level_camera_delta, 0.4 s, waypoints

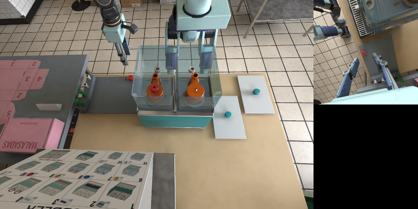R -187 541 504, 0 100 -1, -10 0 -100, 52. Base. Camera 780, -7 91 41, 100 7 0

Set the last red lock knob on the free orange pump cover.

R469655525500465501500 B500500500
